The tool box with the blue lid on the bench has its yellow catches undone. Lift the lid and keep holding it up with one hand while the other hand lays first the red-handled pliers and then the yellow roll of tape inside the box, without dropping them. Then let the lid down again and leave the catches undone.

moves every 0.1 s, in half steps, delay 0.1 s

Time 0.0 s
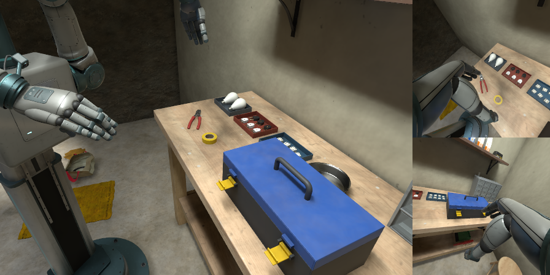C533 R439571368533590527593473475093t515490622i521603619m504605623r487605619l472601598e328547312 L499552479529593476505473404093t515510622i521397619m504395623r487394619l472398598e402507441

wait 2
L500504497502502503500
L503512490506506508500e504500499
L503518482512510511500e507500502
L504524476514514514500e508500501
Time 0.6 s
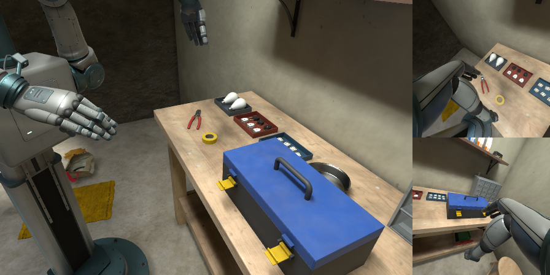C533 R439571368533590527593473475093t515490622i521603619m504605623r487605619l472601598e328547312 L499554478524595478503477403093t515510622i521397619m504395623r487394619l472398598e402508441

L503530472518516519500e513502500
L504532466523520523500e516502500
L506534459527526524500e517502499
L507536454530530525500e518502501
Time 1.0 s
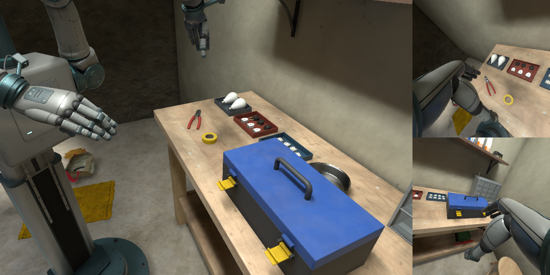C533 R439571368533590527593473475093t515490622i521603619m504605623r487605619l472601598e328547312 L499560471507599491491492401093t515510622i521397619m504395623r487394619l472398598e405508441

L508536445533532525500e518504501
L510532438534536524500e521504501
L512530432537542521500e521504501
L513526420538546518500e522504503
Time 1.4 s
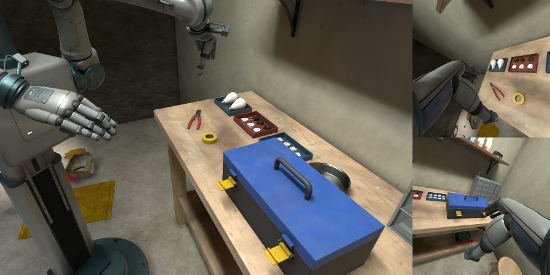C533 R439571368533590527593473475093t515490622i521603619m504605623r487605619l472601598e328547312 L501567460490598518464513408093t515510622i521397619m504395623r487394619l472398598e410509441

L513522410537550514500e524504501
L513518398536554510500e525504503
L511512386531554503500e527506504
L507506374526556500500e531506506
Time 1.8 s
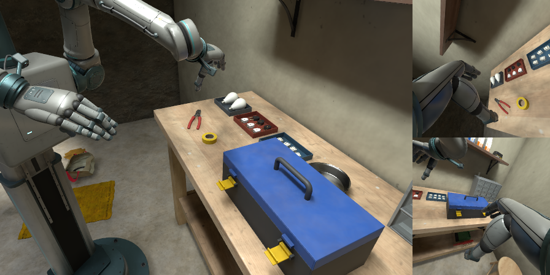C533 R439571368533590527593473475093t515490622i521603619m504605623r487605619l472601598e328547312 L504571436497586551428533440093t515510622i521397619m504395623r487394619l472398598e417510442

L502498368519556495500e534506511
L496494367511554491500e539508517
L493492370501554489500e550512527
L498490389487546487500e563516544
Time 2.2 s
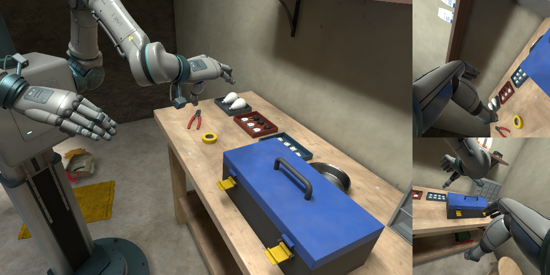C533 R439571368533590527593473475093t515490622i521603619m504605623r487605619l472601598e328547312 L505570411522580556413542473093t515510622i521397619m504395623r487394619l472398598e423511443

L509492418471536490500e577522561
L522496457461524493500e579530573
L532498489458512495500e575536578
L539496507459504497500e567542577
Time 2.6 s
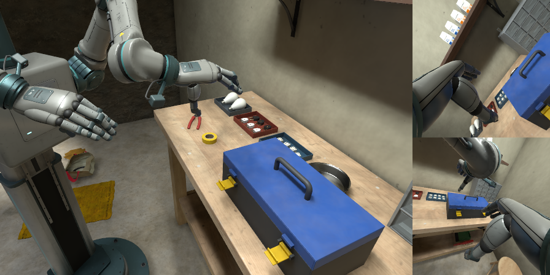C533 R439571368533590527593473475093t515490622i521603619m504605623r487605619l472601598e328547312 L508567395539587531412545484093t515510622i521397619m504395623r487394619l472398598e437516455

L541496519462500497500e559546573
L542492528462496494500e550550573
L542488533464494493500e538548567
L541486539467492493500e530546560
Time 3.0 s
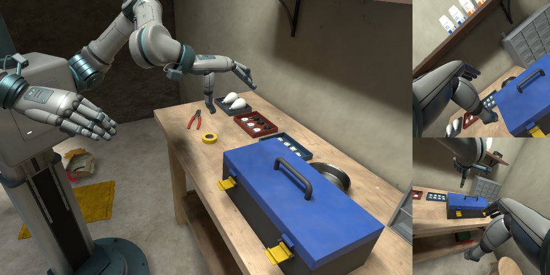C533 R439571368533590527593473475093t515490622i521603619m504605623r487605619l472601598e328547312 L517565399542590505414542470093t515510622i521397619m504395623r487394619l472398598e450526471

L539486543471490492500e522542554
L537488543474490493500e516540549
L531488539478490492500e512536541
L527488537482490494500e509530537
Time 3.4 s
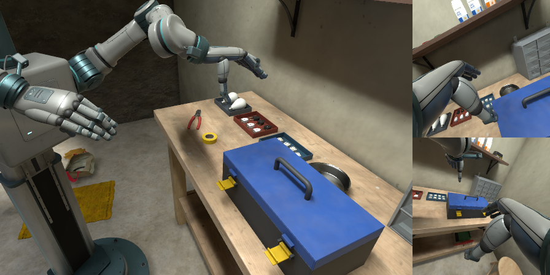C533 R439571368533590527593473475093t515490622i521603619m504605623r487605619l472601598e328547312 L526562408548587489419538455093t515510622i521397619m504395623r487394619l472398598e456536483

L522492534486492496500e505524529
L516494526489494496500e502518522
L510496515492496496500e501512514
L506498508
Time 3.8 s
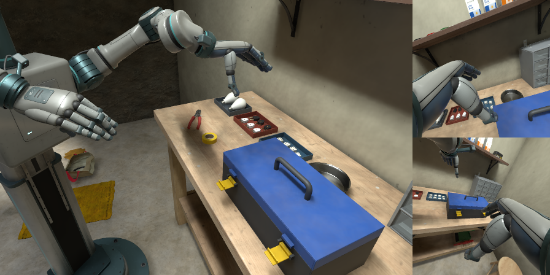C533 R439571368533590527593473475093t515490622i521603619m504605623r487605619l472601598e328547312 L530559414552584483424536447093t515510622i521397619m504395623r487394619l472398598e457541490

L501500502
hold
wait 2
Rt504502501i500502499
Rt528517502i501509496m500507498r500502499
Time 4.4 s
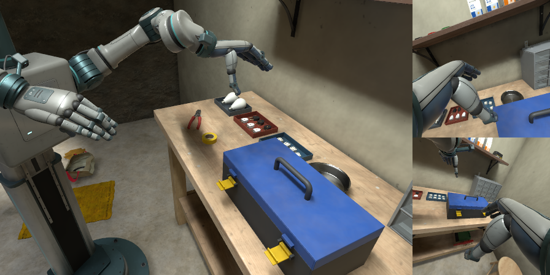C533 R439571368533590527593473475093t515490622i521603619m504605623r487605619l472601598e328547312 L531559415552583482424536446093t515510622i521397619m504395623r487394619l472398598e457542491

Rt553547492i503524486m500522493r499508497l498504498
Rt554574473i504529479m500530487r497524486l494510493
Rt522585457i504524479m501533479r496531477l491515487
Rt486569460i503513487m501518487r496522481l491514485
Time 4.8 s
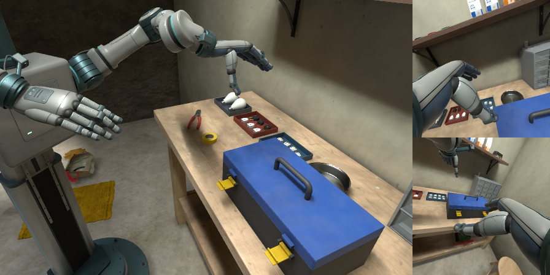C533 R439571368533590527593473475077t571534614i524627606m504626616r486616614l469606596e328547312 L531559415552583482424536446093t515510622i521397619m504395623r487394619l472398598e457542491

Rt477539477i502506493m500510491r498511489
Rt489513491m500506493
Rt493504498i500501499r500503496l499502498
R506504498t495502500 L502504496t500489500i500509503m500511500r500511500l500507504
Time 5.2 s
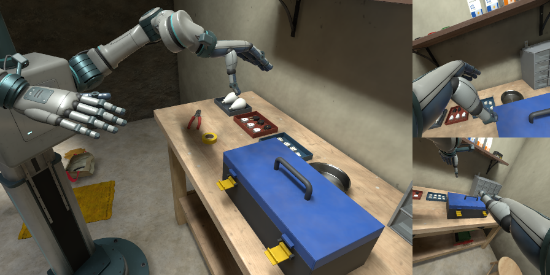C533 R439571368533590527593473475027t560601575i527640592m504647600r483640595l460620581e328547312 L531559415552583482424536446093t515510622i521397619m504395623r487394619l472398598e457542491

R519512492499496498500 L506512488502502499500t500488500i500511503m500512500r500512500l500508504
R536524487496494498500t499501499 L511524478t500489500i500511503m500511500r500510499l500509504
R547534483495492497500 L516532469503504498500t500488500i500510502m500512500r500510500l501509503
R558544479494490492500 L520540464503506498500t500489500i500510501m500512500r500512500
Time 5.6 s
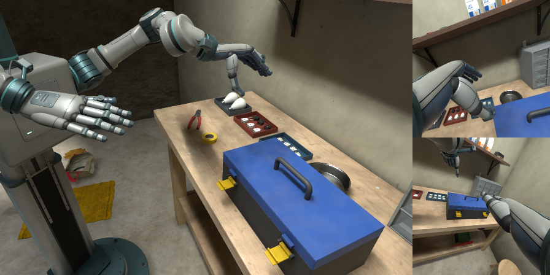C533 R443574367533591526593472478026t556603575i527640592m504650597r483641592l460621580e331546312 L532562412553583483424537447077t515498622i521407622m504407623r488406619l472407602e458542489

R565552479493490491500 L522544457503508498500t500491500i500512501m500512500r500512500l500505502
R569562478491488489500 L523548451503508495500t500494500i500509500m500505500r500505500l500503501
R571566477492488486500 L523552451503506495500t500495500i500501500m500504500r500505500l500505502e518518458
R569568478492488486500 L524552450502506496500t500496500i500499500r500503500l500506502e518522458
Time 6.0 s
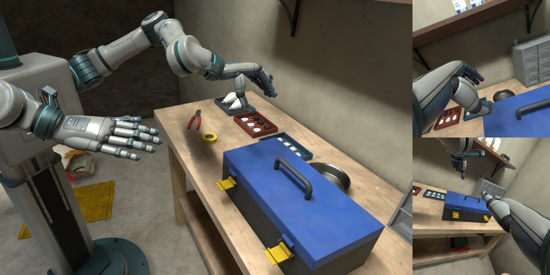C533 R459587361537590524593465489026t556604574i527640592m505650597r483641592l460621580e344547310 L537573402554582482422541453050t515486622i521422623m504420623r488419620l472415605e462545478

R569570481492488486500 L524550450503508498500t500501500i500500499l500501500
R569572483492488486500 L523550451505508496500t500499500i500500499l500503501
R569572483490486485500 L523550451503508495500i500502500
R570570485490486485500 L522546454502508496500t500494498i500502500m500502499
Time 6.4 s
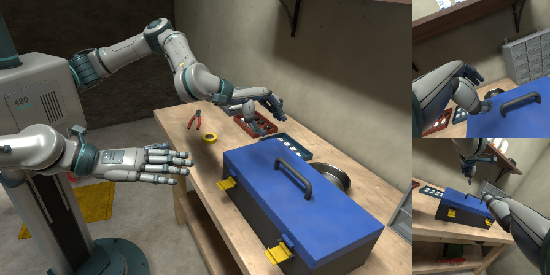C533 R473601358542588522590457499026t556604574i527640592m504650597r483641592l460621580e355551309 L542583392554582482421543457048t515484622i521421623m504422623r488422620l473418606e464548470

R570570485490488485500 L520542458502506496500t500499500m500501500
R568568486490488485500 L517534466502506496500t500494499i500504500m500502500
R568570486490488485500 L512526473t500502500i500500501m500499500
R567566488490490485500 L508518484502502499500t500502500i500499500
